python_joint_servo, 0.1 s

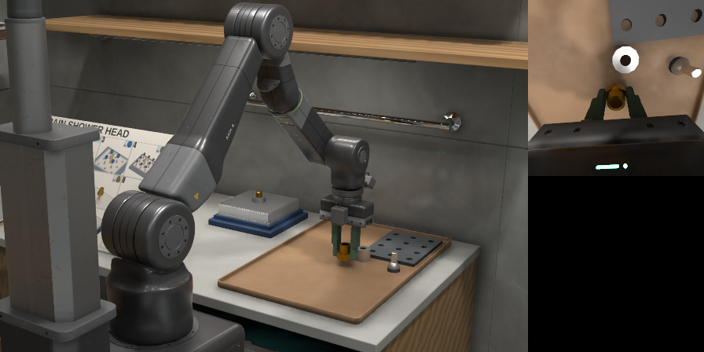R joints 4 51 80 0 49 -3, 596 -102 36, 0 0 -100, -1 -100 0, 32. Torso joints 476. Base. Camera -892 -849 677, 81 52 -27, 55 -84 1
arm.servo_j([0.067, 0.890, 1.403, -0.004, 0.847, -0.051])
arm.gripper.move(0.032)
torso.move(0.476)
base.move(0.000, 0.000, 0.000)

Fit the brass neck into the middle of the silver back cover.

arm.servo_j([-0.002, 0.872, 1.353, -0.003, 0.917, 0.002])
arm.gripper.move(0.022)
